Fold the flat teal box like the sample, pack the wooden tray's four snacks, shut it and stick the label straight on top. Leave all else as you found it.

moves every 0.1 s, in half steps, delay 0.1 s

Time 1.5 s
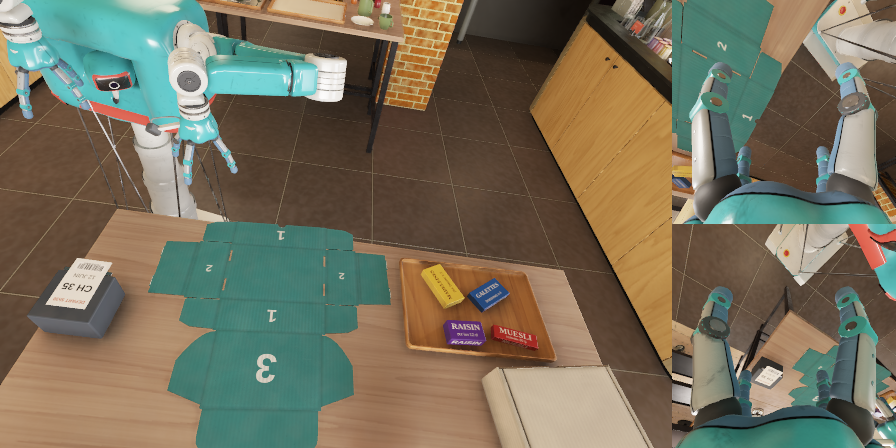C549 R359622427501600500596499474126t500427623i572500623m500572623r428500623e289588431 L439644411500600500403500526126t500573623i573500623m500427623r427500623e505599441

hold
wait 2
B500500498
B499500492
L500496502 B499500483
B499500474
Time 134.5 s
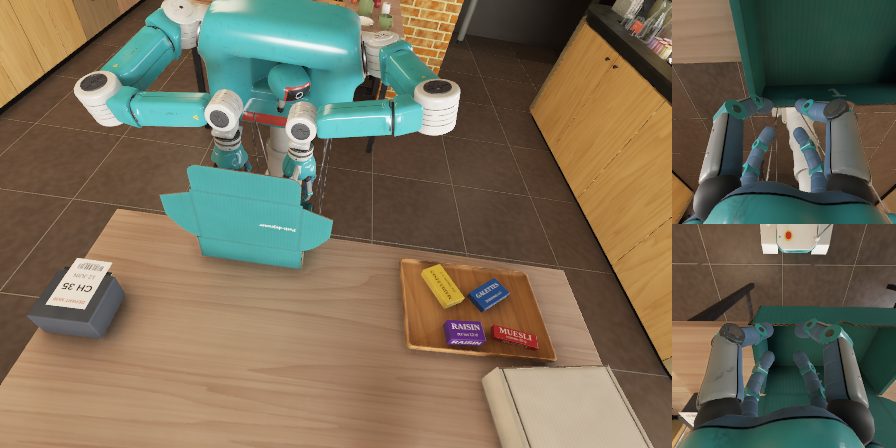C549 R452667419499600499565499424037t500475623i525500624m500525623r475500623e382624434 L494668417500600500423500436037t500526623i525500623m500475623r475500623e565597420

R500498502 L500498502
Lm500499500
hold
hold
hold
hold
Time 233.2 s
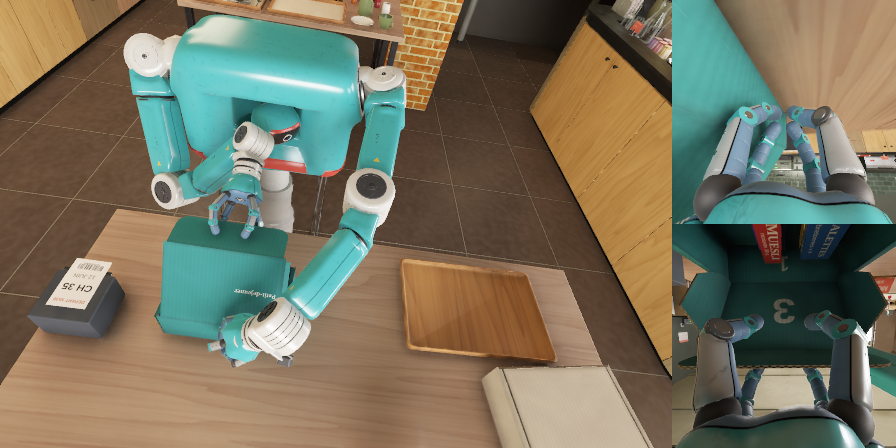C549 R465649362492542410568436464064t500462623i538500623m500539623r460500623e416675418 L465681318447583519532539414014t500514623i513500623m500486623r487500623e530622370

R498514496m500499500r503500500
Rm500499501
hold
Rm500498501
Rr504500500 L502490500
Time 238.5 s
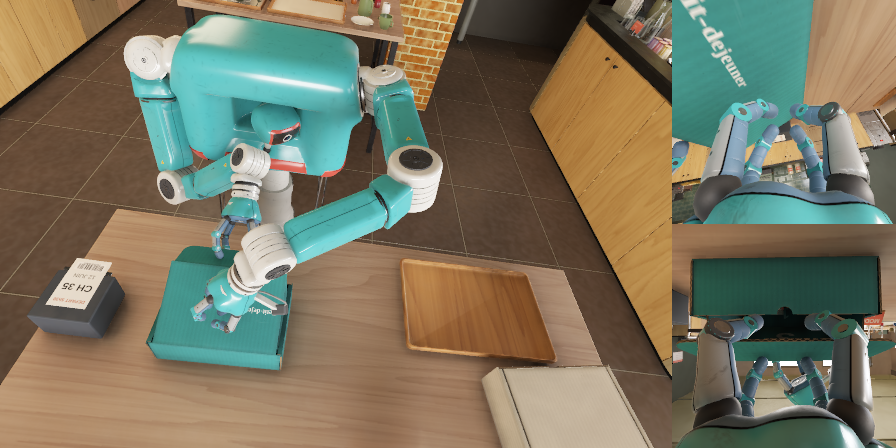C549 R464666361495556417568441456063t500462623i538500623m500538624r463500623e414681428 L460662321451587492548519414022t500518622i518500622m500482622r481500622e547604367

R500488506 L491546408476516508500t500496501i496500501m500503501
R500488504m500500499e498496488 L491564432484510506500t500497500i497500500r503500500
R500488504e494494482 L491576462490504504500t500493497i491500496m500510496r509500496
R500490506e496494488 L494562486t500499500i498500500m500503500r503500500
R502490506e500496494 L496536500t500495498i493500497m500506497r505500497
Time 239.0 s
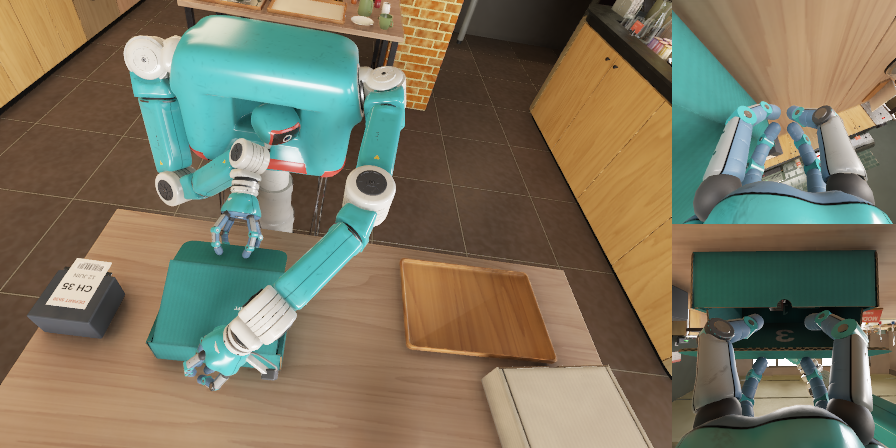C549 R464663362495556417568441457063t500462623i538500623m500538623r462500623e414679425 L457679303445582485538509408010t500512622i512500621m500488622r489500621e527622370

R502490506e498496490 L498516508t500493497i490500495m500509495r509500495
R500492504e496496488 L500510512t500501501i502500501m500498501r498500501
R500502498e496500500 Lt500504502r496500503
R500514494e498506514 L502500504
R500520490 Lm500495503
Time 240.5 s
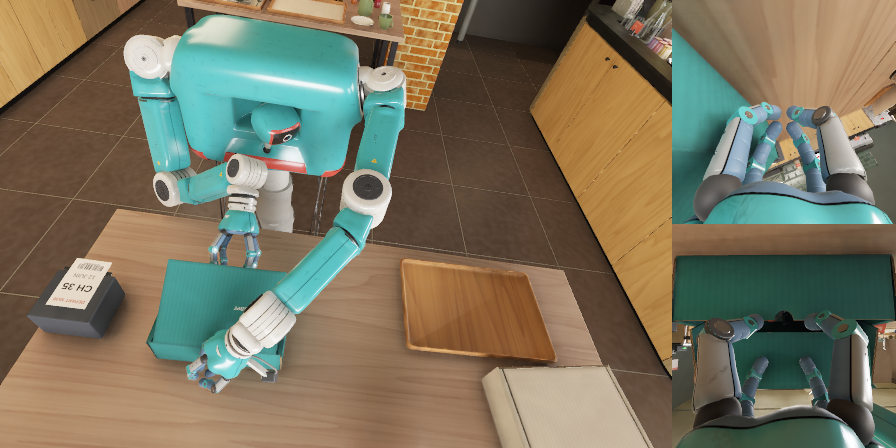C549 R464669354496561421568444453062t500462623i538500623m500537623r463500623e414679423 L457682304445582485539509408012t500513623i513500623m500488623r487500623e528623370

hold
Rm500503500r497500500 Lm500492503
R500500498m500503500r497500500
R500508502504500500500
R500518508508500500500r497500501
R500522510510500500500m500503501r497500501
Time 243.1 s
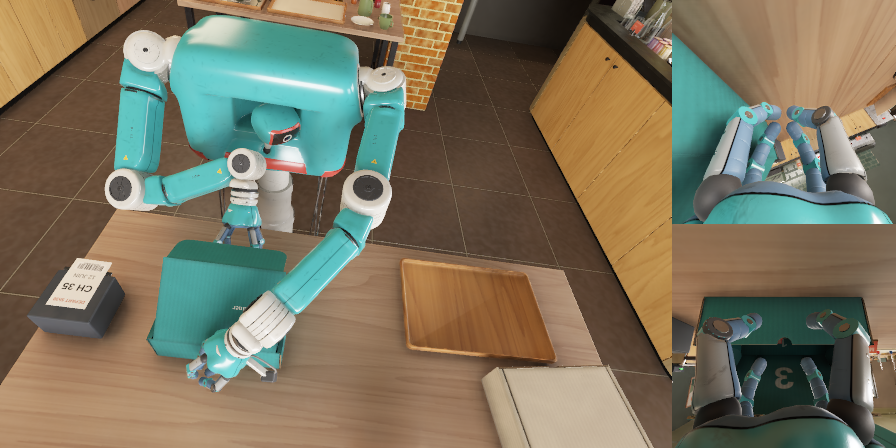C549 R465674364497574433568452444066t500460623i540500623m500539623r460500623e398660399 L457682304445582485538509408014t500513623i513500623m500486623r487500623e528624370

R500498502e487428452
Re491424456
Re497422460
Re503416464
R500498502502500502500e510416468
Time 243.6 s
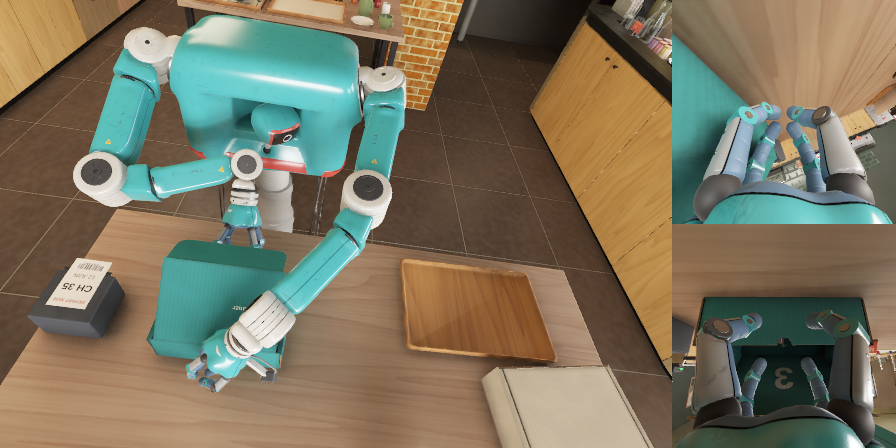C549 R465674364497574433568452444066t500460623i540500623m500540623r460500623e396640386 L457682304445582485538509408014t500513623i513500623m500487623r487500623e529623370

R500498502e514412472
Re518408476
Re524408482
Re528410488
R500498504e534410493
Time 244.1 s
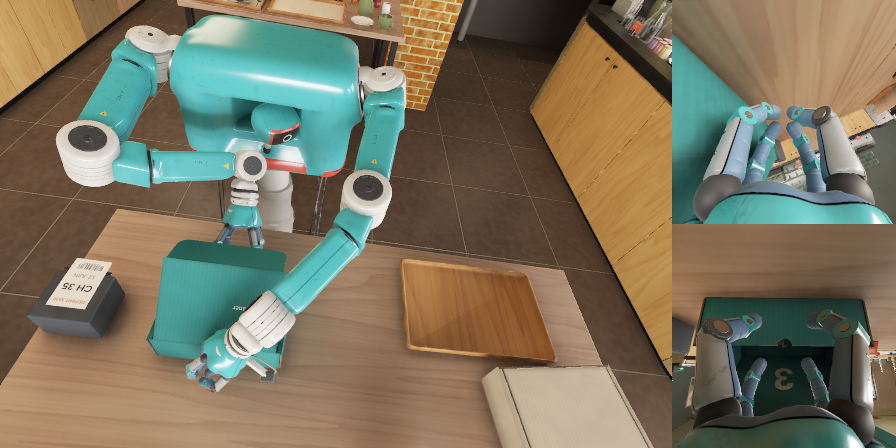C549 R465674364496574433568453444066t500460623i540500623m500540623r460500623e402611378 L457682304445582485538509408014t500513623i513500623m500487623r487500623e529624370

R500484520506500500500t500498500i502500500m500502500r498500500e530422498
R503458552516500500500e514438502 Le498500498
R503432558524500500500t500497500i503500500m500503500r497500500e490448504
R500408524528500500500e466440509
R498400484528500500500t500498500i502500500m500502500
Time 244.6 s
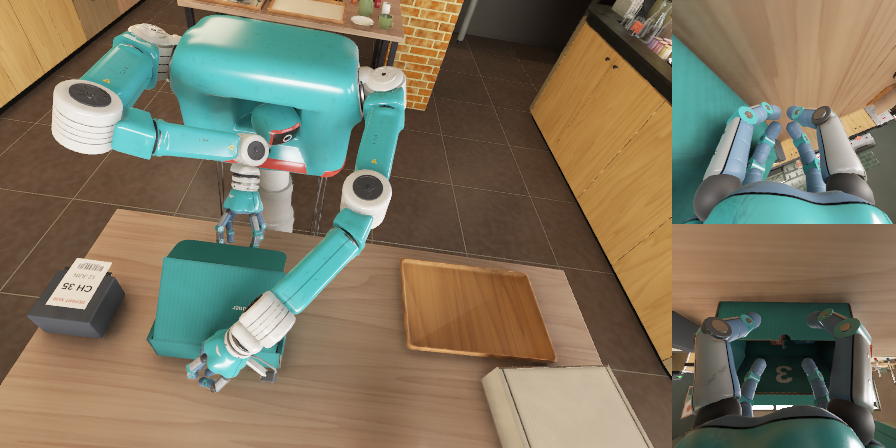C549 R465664373497582444568460438070t500458623i542500623m500542623r458500623e402592379 L457682304445582485538509408013t500513623i513500623m500487623r487500623e529623370

R497412460528500498500i502500500
R497430446528500498500
R497448434528500498500m500501500
R497462424528500498500
R495468420528500500500
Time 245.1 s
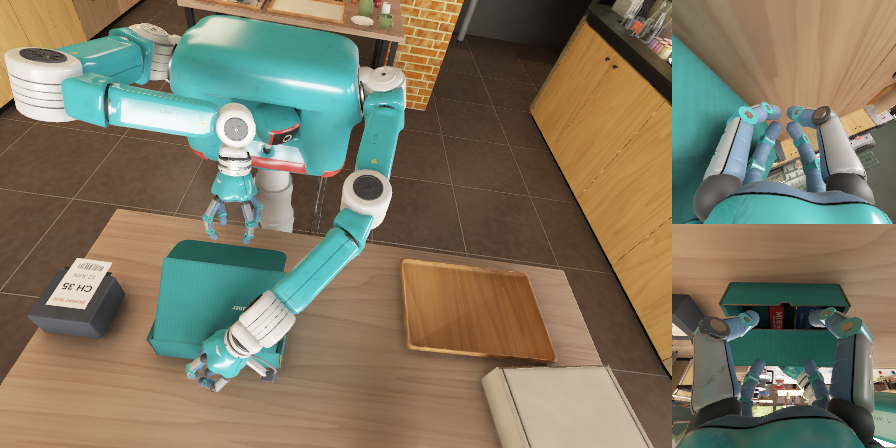C549 R464645360499594467567476430073t500457623i543500623m500543623r457500623e393586381 L457682304445582485538509408013t500513623i513500623m500487623r487500623e529623370

R495474436522500500500
R500486470
R500494494
hold
R500498502500500500500
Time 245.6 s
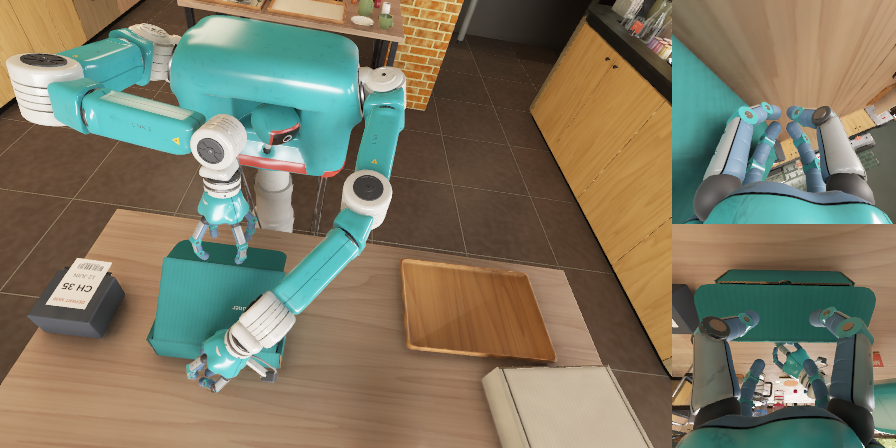C549 R464641349499598479567485427073t500457623i544500623m500543623r457500623e395587381 L457682304445582485538509408013t500513623i513500623m500487623r487500623e529623370

hold
hold
R500522498502500500500
R500544494504500500500
R500544496498500500500
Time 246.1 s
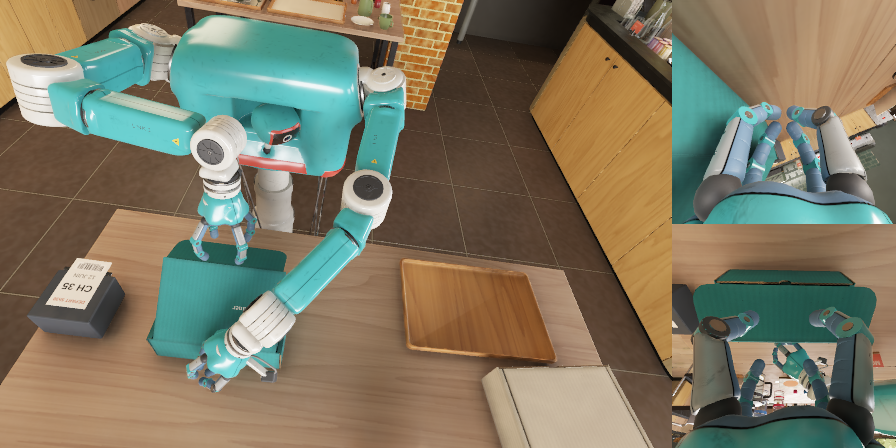C549 R464643349499598480567486427073t500457623i544500623m500543623r457500623e395589380 L457682304445582485538509408013t500513623i513500623m500487623r487500623e529623370

R500530500490500500500
R500522498482500500500
R500520492476500502500e500500500
R498524488480500502500e500500500
R500526488486500500500
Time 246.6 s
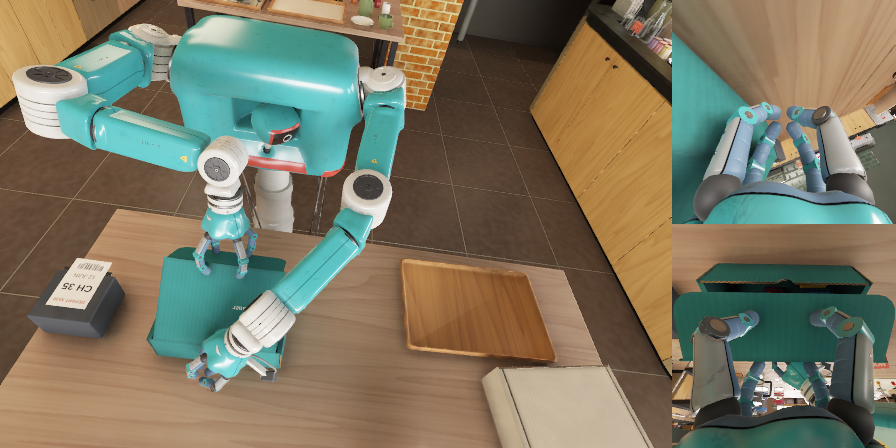C549 R464652347499595470567478429074t500457623i544500623m500544623r457500623e395592380 L457682304445582485538509408013t500513623i513500623m500487623r487500623e529623370

R500528486494500500500
R500530486502500500500i499500501
R500532488506500500500
R500532492508500500500
R498520496m500499500
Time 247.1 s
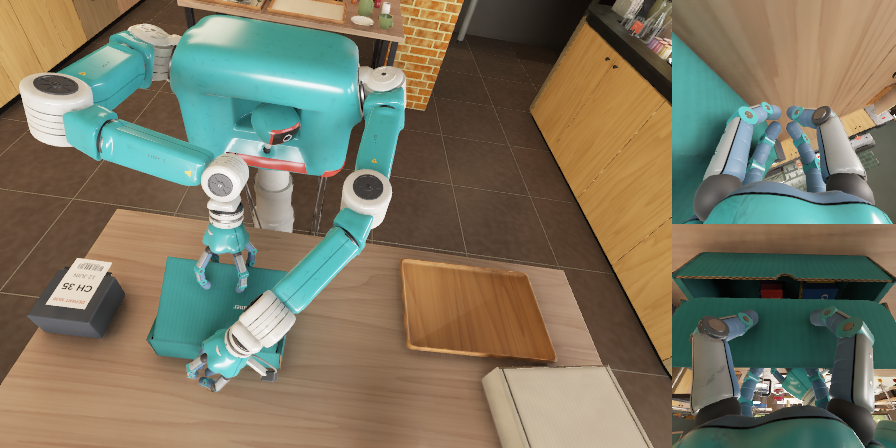C549 R464661343499594467567476430076t500455623i545500623m500545623r457500623e396598379 L457682304445582485538509408013t500513623i513500623m500487623r487500623e529623370

R498510498i498500500m500498500r500500501
Rt500504500i495500499m500495500r505500500
Rt500507499i490500498m500490499r510500499
hold
Lm500499500
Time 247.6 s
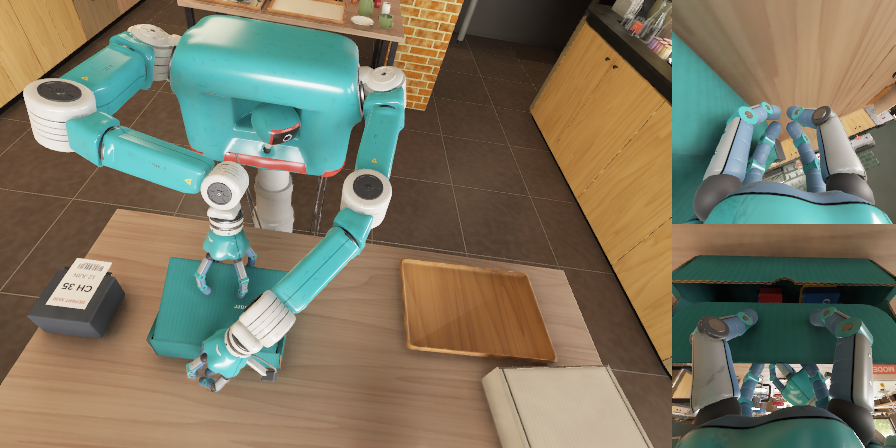C549 R464663343499595468567477429076t500456623i543500623m500545623r456500623e396598379 L457682304445582485538509408013t500513623i513500623m500487623r487500623e529623370

hold
Rt500503500i496500500m500493500r507500500
R500500502t500502500i498500500m500495500r505500500
Rt500500501i500500501m500497500r503500500
R500510508498500500500i501500500m500498500r502500500
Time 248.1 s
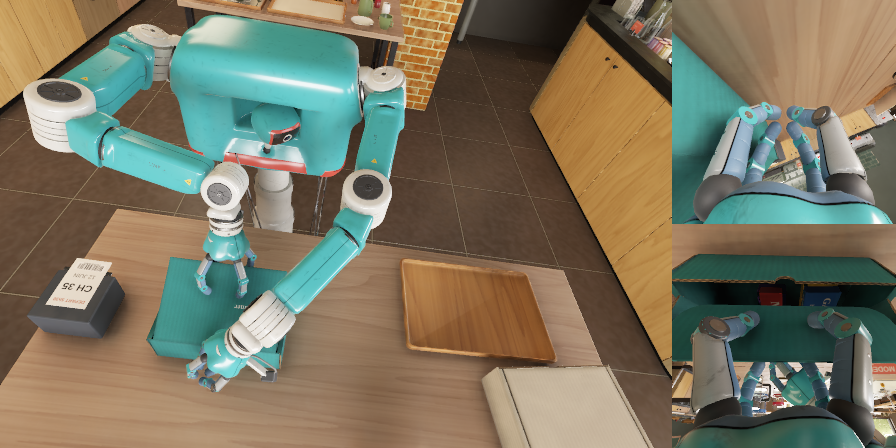C549 R463663343499595468567477430073t500457623i541500623m500544623r458500623e396598379 L457682304445582485538509408014t500513623i513500623m500487623r487500623e529623370

R500520514492500500500m500499500r501500500
R500526516486500502500t500500499
R500526516486500502500t500501499i499500500 L502496500
R500520518498500500500t500500499i501500500m500500501r500500501 L508484496
R500516518514500500500t500499500i502500500m500501500r498500500 L516468490
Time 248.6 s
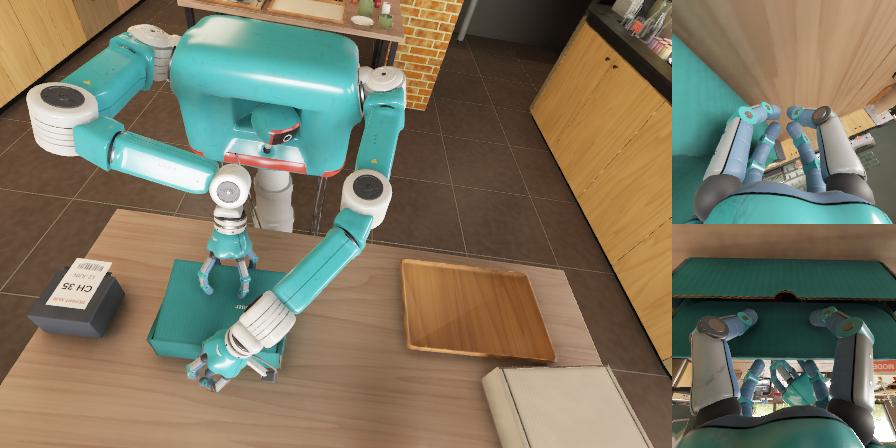C549 R464669345498591459567471432078t500454623i545500623m500546623r456500623e396601379 L458681304445582485538509408014t500513623i513500623m500486623r487500623e529623370

R500512516534500499500t500497500i504500500m500503500r496500500 L534444497
R500510514548500497500t500497500i504500500m500502500r496500500 L554424511500502500500
R502510512550500497500t500496500i504500500m500502500r495500500 L568422521498508496500
R502512510544498497500t500498500m500502500r496500500 L568434531496516492500
R502514508534498497500r498500500e520522498 L569450541494526488500
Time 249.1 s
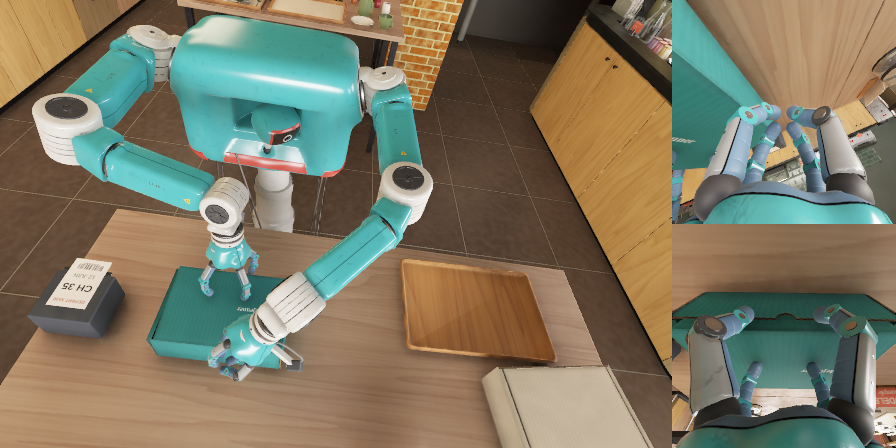C549 R463672349499600493567495426088t500450623i550500623m500551623r450500623e397606378 L472665307446583487533506406014t500513623i513500623m500486623r487500623e550612368

R502514506526500498500e514518500 L571462547494534484500
R502512504516500500500m500499501e512514500 L571470551492538482500
R502510504510498500500r501500500 L569470551492538480500
L569472549492538480500
Rm500498501r502500501 L571472547492536482500
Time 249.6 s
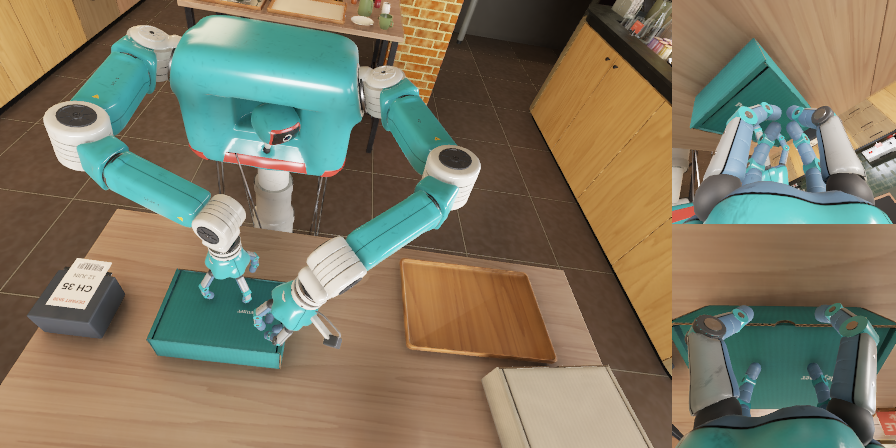C549 R464674349501600505566503425088t500450623i550500623m500552623r448500622e400608378 L491656320458591496500496400014t500513623i513500623m500486623r487500623e567603371

L571472547492536482500
L571472549492538482500
R500512506 L571472549492538482500
Rm500498501r503500501 L567472547492536482500
L542482531496522488500
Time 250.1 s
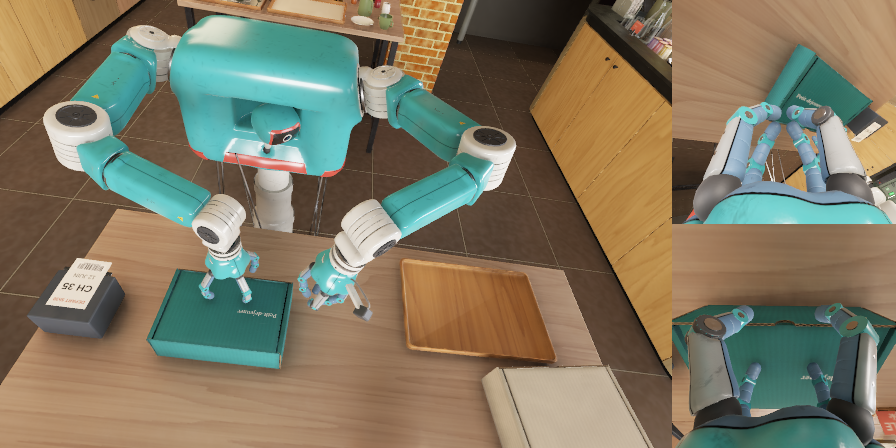C549 R464674349501600504566503425088t500450623i550500623m500551623r449500623e400608378 L509650332472596500469491405014t500513623i513500623m500486623r487500623e579597377

Rm500497502 L516492512500508494500
L502498500
Rr504500501
R500510506
R500498506r504500501
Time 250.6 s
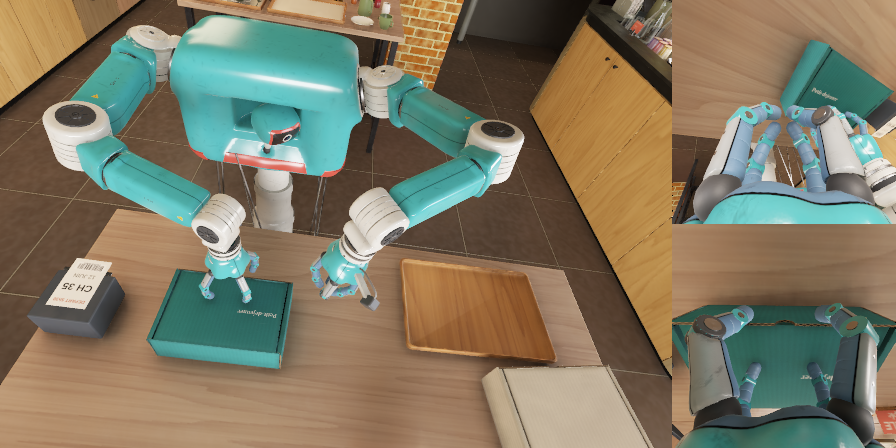C549 R464673349501600504567503425088t500450623i550500623m500551623r449500623e399608378 L513649334476597501462492408014t500513623i513500623m500486623r487500623e583594380

R498482506t500502500i496500500m500496500r505500500
R492460504504496502500t500504500i495500500m500496500r505500500
R484444502500490504500i495500500m500497499r504500499
R472454502494472510500t500504500i495500500m500496499r504500500
R462470503488452518500t500504500i495500500m500496500r505500500
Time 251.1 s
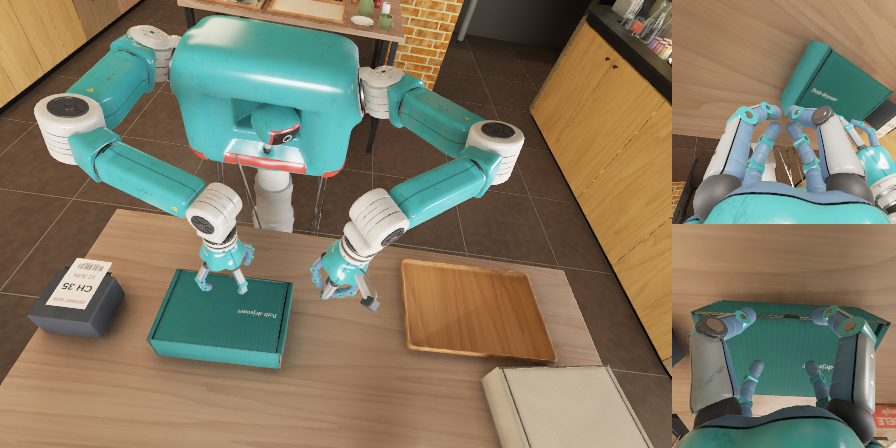C549 R460665349496600504574505433080t500454623i546500623m500547623r455500623e397603378 L513649334476597501462492408014t500513623i513500623m500486623r487500623e583594380

R458482503484440524500t500505500i495500500m500495500
R456486501482436526500t500505500i495500500m500495500r505500500e488464504
R456488501482434526500t500505500i496500500m500495500e482462506
R454488501482434526500t500502500i497500500r503500500
R454490503484434526500t500510498i485500497m500485497r515500497
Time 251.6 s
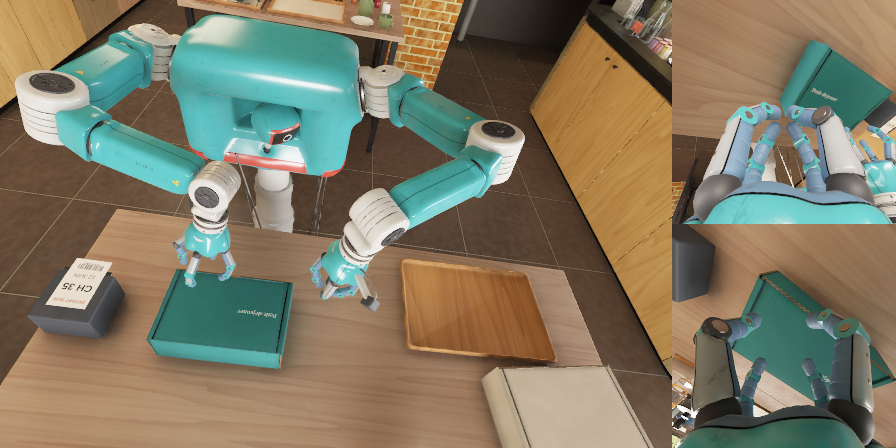C549 R448661348477595479597520483067t500460623i540500623m500540623r461500623e392594380 L513649334476597501462492408014t500513623i513500623m500486623r487500623e583594380

R454490503484434526500t500505500i495500500m500495500r505500500
R454490503484436528500m500496500
R454490505484438530500t500504500i495500499m500494499r506500499
R458494509488442532500t500501501i499500501m500499501r500500501
R460496511491446534500t500504500i494500499m500494499r506500499
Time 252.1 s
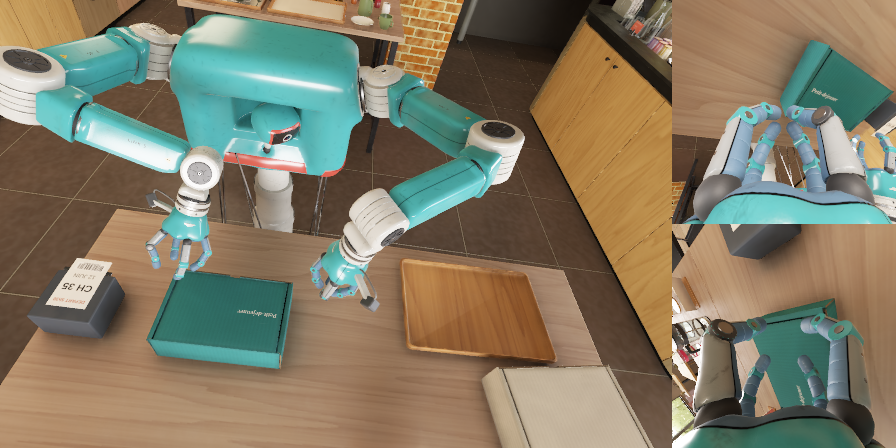C549 R435659348473583452582546534050t500468623i531500622m500531622r470500622e383587383 L513649334476597501462492408014t500513623i513500623m500486623r487500623e583594380

R462500513493452538500t500501501i500500501m500500501r499500501e494476508
R462502515495456542500t500504499i495500499m500495499r506500499
R464504517497458546500t500502500i500500501m500500501r500500501
R466504519497462546500t500504499i495500499m500495499r505500499
R466506521497464546500t500501501i500500501m500500501r500500501
